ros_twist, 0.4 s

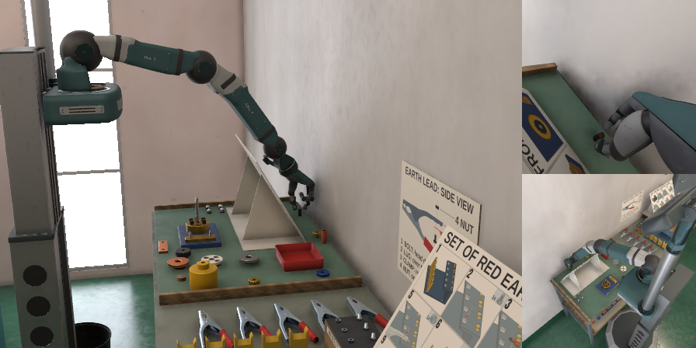R 716 156 48, -7 1 -100, 98 18 -7, 11, tips 15 28 124, 15 65 126, 7 43 74. Base. Camera 206 -1801 685, 18 95 -25, 98 -19 -1

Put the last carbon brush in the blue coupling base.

twist: {linear: {x: 0.000, y: -0.002, z: -0.009}, angular: {x: 0.00, y: 0.00, z: 0.00}}
gripper: {position: 0.006}
thumb: {thumb_x: 0.000, thumb_y: 0.013, thumb_z: -0.002}
index: {index_x: 0.000, index_y: -0.015, index_z: 0.000}
middle: {middle_x: 0.000, middle_y: 0.000, middle_z: 0.000}
cmd_vel: {linear: {x: 0.000, y: 0.000}, angular: {z: 0.000}}
